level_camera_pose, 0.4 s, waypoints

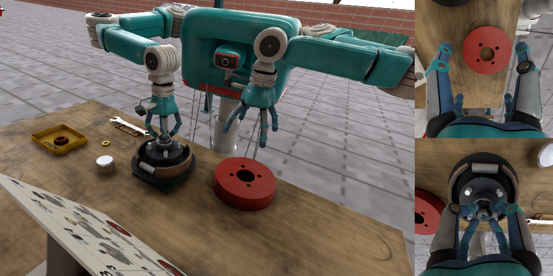R -101 333 546, 0 100 0, -28 0 96, 31, tips 0 -22 123, 22 0 123, 0 22 123, -22 0 123. L 146 268 500, 0 100 1, -22 -1 97, 126, tips 0 73 123, 72 0 123, 0 -72 123, -73 0 123. Base. Camera 488, 5 53 85, 100 -9 0
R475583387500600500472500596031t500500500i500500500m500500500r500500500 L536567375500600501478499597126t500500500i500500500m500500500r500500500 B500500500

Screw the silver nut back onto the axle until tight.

R475583387500600500437500578001t500514496i481500494m500482494r518500494 Li500500501m500500501r500500501
